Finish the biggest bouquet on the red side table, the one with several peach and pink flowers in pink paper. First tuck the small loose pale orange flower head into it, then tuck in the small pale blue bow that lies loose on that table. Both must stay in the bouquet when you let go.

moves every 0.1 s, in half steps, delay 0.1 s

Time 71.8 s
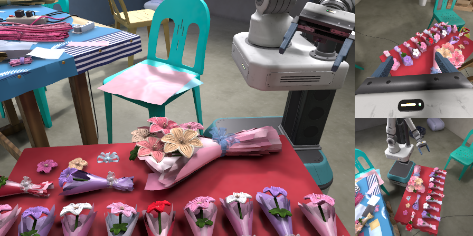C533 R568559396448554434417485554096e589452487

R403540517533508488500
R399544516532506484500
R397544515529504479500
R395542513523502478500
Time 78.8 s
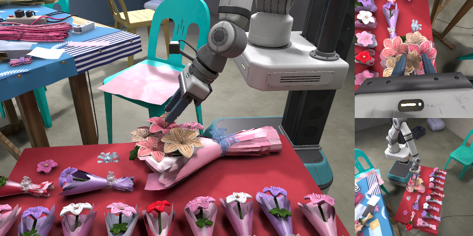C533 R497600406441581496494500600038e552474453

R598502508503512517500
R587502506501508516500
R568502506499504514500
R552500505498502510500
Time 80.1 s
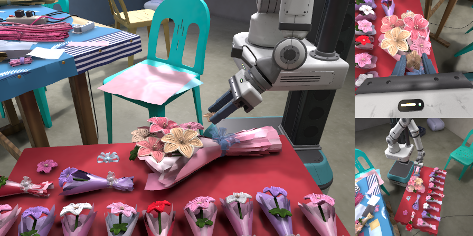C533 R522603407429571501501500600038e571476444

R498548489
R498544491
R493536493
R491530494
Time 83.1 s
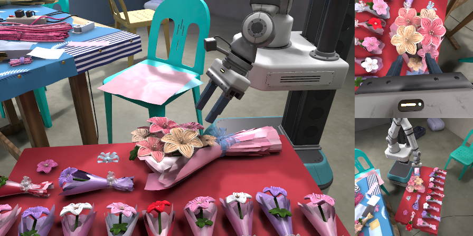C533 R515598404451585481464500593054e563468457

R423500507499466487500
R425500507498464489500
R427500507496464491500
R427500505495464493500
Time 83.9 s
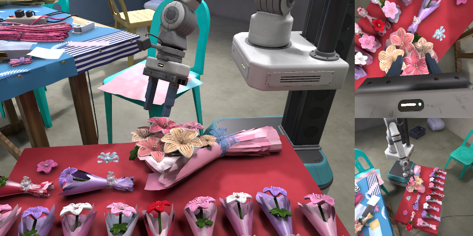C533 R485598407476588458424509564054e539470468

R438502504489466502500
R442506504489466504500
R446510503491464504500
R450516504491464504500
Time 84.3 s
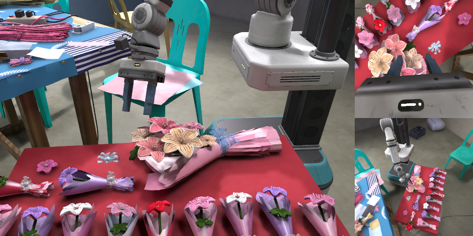C533 R473599408486584448410511542054e529475471

R454518505489466504500
R456522505489466506500
R458524504488466508500
R461528502488466508500
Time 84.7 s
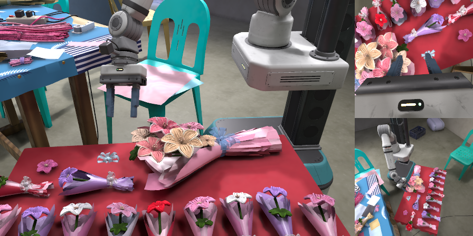C533 R464603409497580440402510518054e518483473

R463530503489466506500
R465532503488466508500
R467534503488466508500
R471532504486468507500
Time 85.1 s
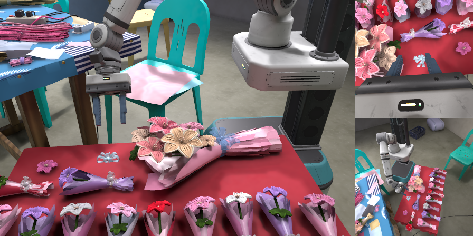C533 R456610409508575435400505493054e508494475

R475530503488474508500
R485518503493484507500
hold
hold
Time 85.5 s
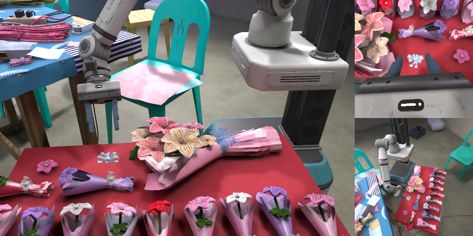C533 R452615410516572432403500477054e501505476

R500500500
hold
R502510492500500500523
R504530480
R506552471500500498500
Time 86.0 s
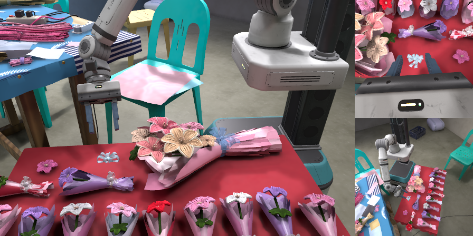C533 R452615410515572432403499477057e501505476

R506562469
R506562473
R504554480
R503544486
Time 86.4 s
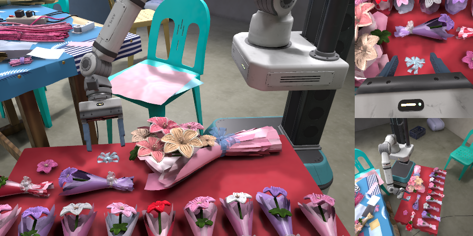C533 R453627404516572432403501477077e499515471

R502532492
R501520496
hold
hold
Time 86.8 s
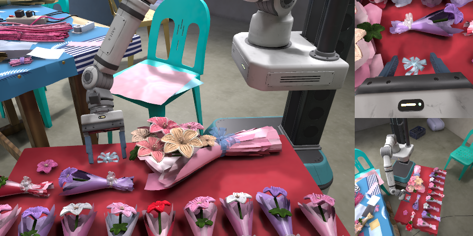C533 R454634402516572432403501477077e498521469

hold
hold
R500498500500500500463
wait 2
R500500500
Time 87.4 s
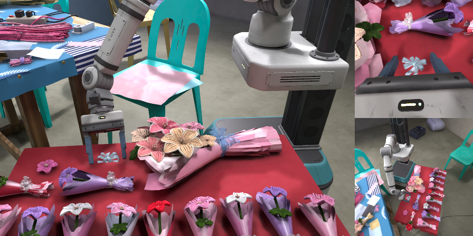C533 R454634402516572432403500477073e498521469

hold
hold
hold
hold
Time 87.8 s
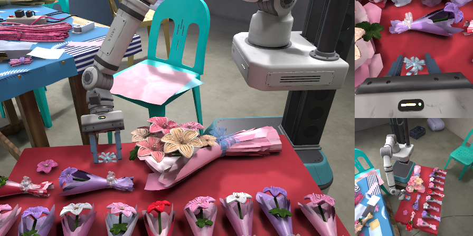C533 R454634402516572432403500477049e498521469

hold
hold
hold
hold
R498478500504514499500
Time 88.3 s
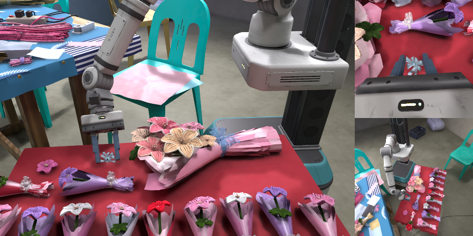C533 R454634402516572432403500477041e498521469

R496456501509528496500
R498440502511536494500
R498444502511538494500
R500446502511538496500
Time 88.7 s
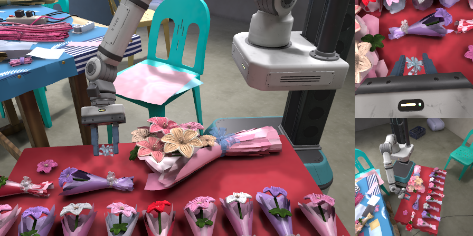C533 R453627402507574434400503493041e501512469

R504446503511538496500
R505450503509538496500
R510452502507538495500
R514456503507538495500
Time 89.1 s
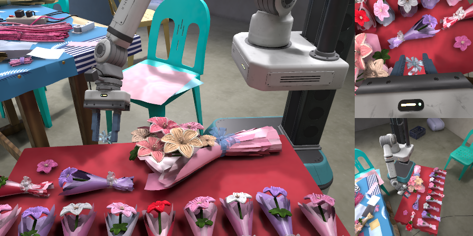C533 R453616402492579439402506520041e509498468

R518458502507538495500
R522464502507540497500
R525466505507540497500
R532470505507538497500
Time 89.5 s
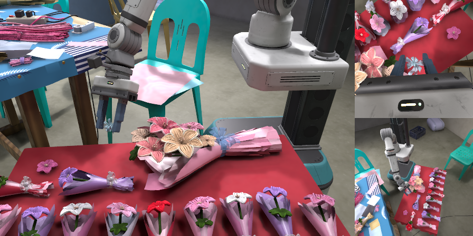C533 R457608403479582446412507546041e518488467

R536472505505538497500
R542478505505540497500
R546480505505540497500
R554486505507540497500
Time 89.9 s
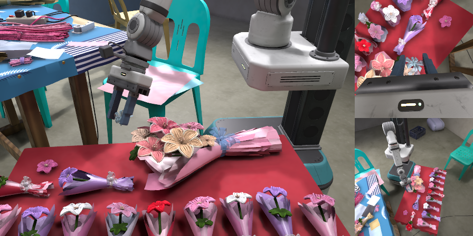C533 R464602404467584457428507569041e527480466

R560490508506540499500
R570496508506538501500
R576502508505538503500
R582504509505540503500
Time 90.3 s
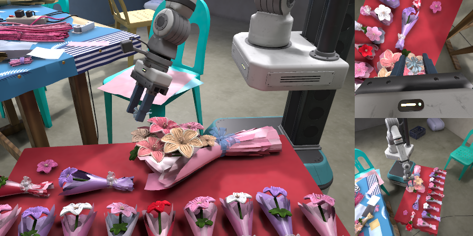C533 R475600405458586470450505586041e538475463

R586506510505540505500
R588504510505538507500
R590504508504538511500
R593504507503536515500
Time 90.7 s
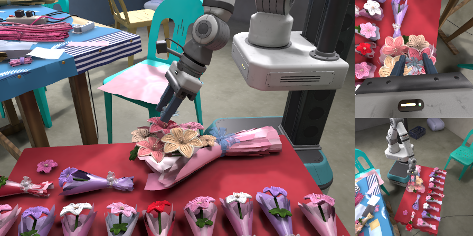C533 R493600407448584486475501597041e549472457

R593504507502534519500
R586502508502530519500
R578502508500528518500
R564502505498522518500
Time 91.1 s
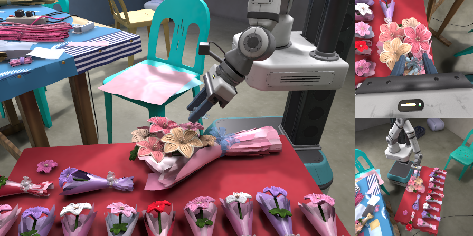C533 R511601408437578500499498600041e562474449

R551502502499516516500
R528500502
hold
R500500502500500500500
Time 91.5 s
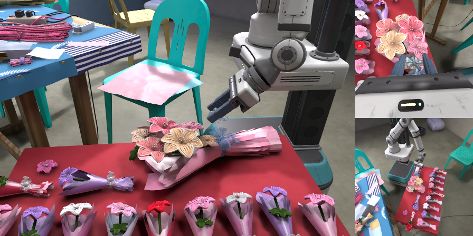C533 R522601409430571508511500599041e571476444

R498500500
hold
hold
R500516500
R498534500
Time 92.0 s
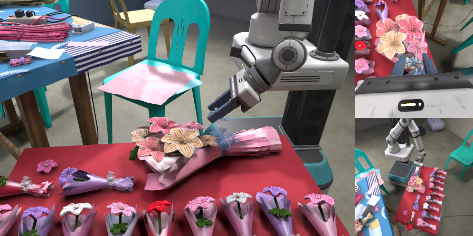C533 R522601409429571508511500599041e571476444

R496546499
R492544498
R490538498
R488532498
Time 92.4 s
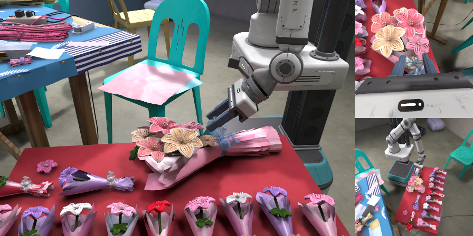C533 R521609409429570508511500599041e569482439

R490522498
R492514498
R494508499
hold
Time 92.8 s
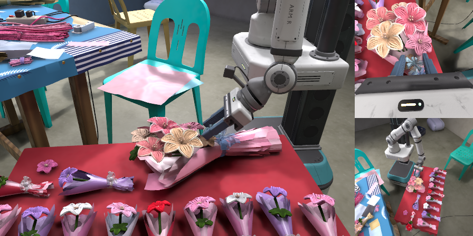C533 R519614408429571508511500599041e567486436

R500500500
hold
hold
R500500500500502500522
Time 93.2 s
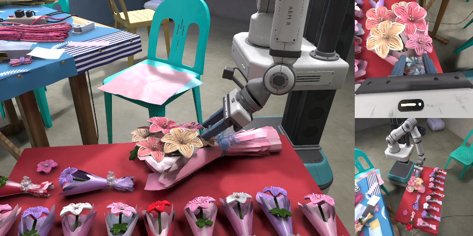C533 R518615408430571507510500599041e567486436

hold
hold
hold
hold
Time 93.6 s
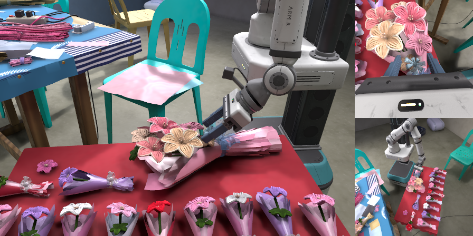C533 R518615408430571508511500599063e567486436

hold
R506486499
R517464497
R529438496
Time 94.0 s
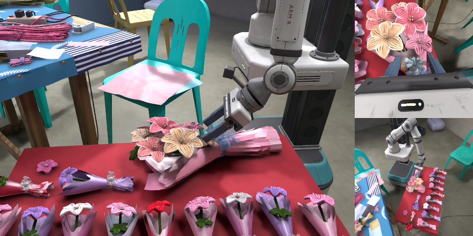C533 R519613408430571508511500599063e567486436

R540418496
R540412496
R535416497
R527432497
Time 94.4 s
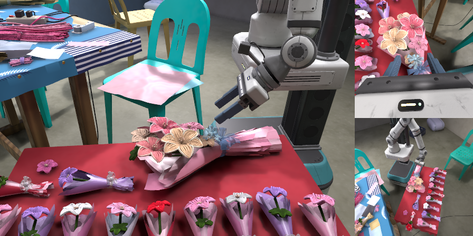C533 R527597407430571508511500599063e574475445

R523446497
R515464497
R506482499
R502496500
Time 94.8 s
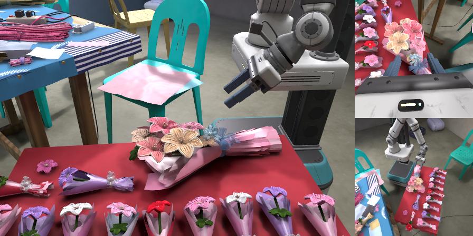C533 R531587407430571508511500599063e577468453

hold
hold
hold
hold
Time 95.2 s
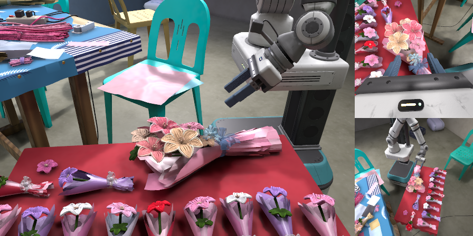C533 R531587407430571508511500599063e578468453

hold
hold
hold
hold
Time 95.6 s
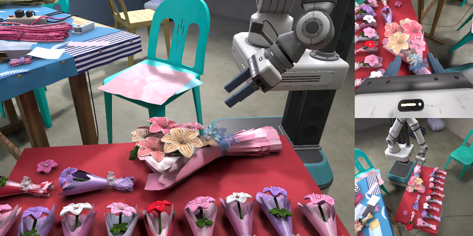C533 R531587407430571508511500599063e578468453

done
